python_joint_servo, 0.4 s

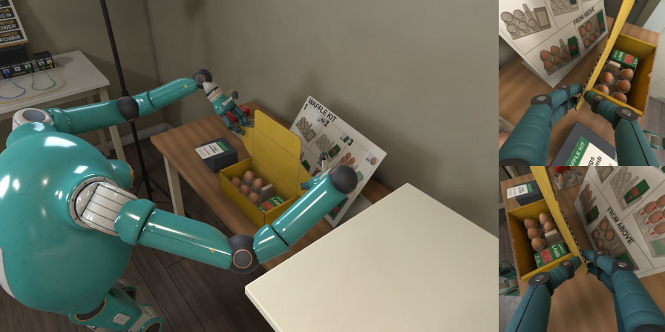R joints 47 62 13 67 88 -98 35, 552 -460 185, 42 57 -70, 81 -59 0, 2, tips 0 -9 147, 12 7 147, -12 13 148. L joints 85 21 -33 60 -101 74 -121, 624 -88 187, 18 -68 -71, -97 -26 0, 3, tips 0 11 146, 12 -7 147, -12 -11 148. Torso joints 470. Base. Camera -175 -888 916, 56 54 -62, 69 -72 0
right.servo_j([0.824, 1.077, 0.227, 1.163, 1.534, -1.716, 0.612])
right.gripper.move(0.002)
right.move_thumb(0.000, -0.009, 0.147)
right.move_index(0.012, 0.007, 0.147)
right.move_middle(-0.012, 0.013, 0.148)
left.servo_j([1.486, 0.364, -0.578, 1.044, -1.768, 1.297, -2.116])
left.gripper.move(0.003)
left.move_thumb(0.000, 0.011, 0.146)
left.move_index(0.012, -0.007, 0.147)
left.move_middle(-0.012, -0.011, 0.148)
torso.move(0.470)
base.move(0.000, 0.000, 0.000)

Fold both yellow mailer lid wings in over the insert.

right.servo_j([0.807, 1.076, 0.238, 1.185, 1.537, -1.709, 0.627])
right.gripper.move(0.000)
right.move_thumb(0.000, 0.004, 0.139)
right.move_index(0.012, -0.001, 0.142)
right.move_middle(-0.012, 0.000, 0.142)
left.servo_j([1.478, 0.370, -0.581, 1.070, -1.776, 1.295, -2.092])
left.gripper.move(0.000)
left.move_thumb(0.000, -0.001, 0.140)
left.move_index(0.012, 0.002, 0.143)
left.move_middle(-0.012, -0.001, 0.143)
